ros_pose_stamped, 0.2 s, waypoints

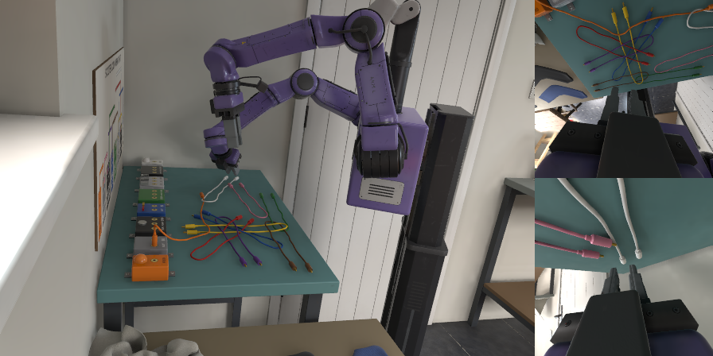R 545 -177 869, -11 -70 -70, 99 -16 0, 21. L 433 234 1078, -22 -2 -98, -1 -100 3, 20. Base. Camera 138 1305 1349, 17 -94 -31, -97 -22 11
right_pose: {position: {x: 0.5451, y: -0.1774, z: 0.8690}, orientation: {x: 0.703, y: 0.598, z: -0.292, w: 0.250}}
right_gripper: {position: 0.0210}
left_pose: {position: {x: 0.4330, y: 0.2340, z: 1.0784}, orientation: {x: 0.994, y: -0.006, z: -0.110, w: 0.012}}
left_gripper: {position: 0.0203}
base: {forward: 0.0000, left: 0.0000, turn_left: 0.000}

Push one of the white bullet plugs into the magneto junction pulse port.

right_pose: {position: {x: 0.5400, y: -0.2019, z: 0.8496}, orientation: {x: 0.698, y: 0.605, z: -0.290, w: 0.251}}
left_pose: {position: {x: 0.4331, y: 0.2335, z: 1.0784}, orientation: {x: 0.994, y: -0.006, z: -0.110, w: 0.012}}
